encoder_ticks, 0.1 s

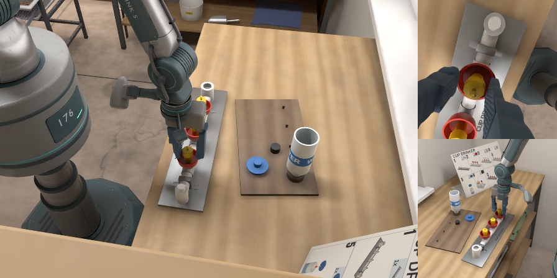R joints 4 38 118 0 24 -105, 505 -35 94, 1 0 -100, -98 -20 -1, 37. Torso joints 266. Base. Camera 763 -561 795, -22 62 -75, 94 33 0
2095,2479,3386,2045,2321,850,37,266,0,0,2048

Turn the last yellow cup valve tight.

2105,2483,3377,2052,2327,504,37,266,0,0,2048
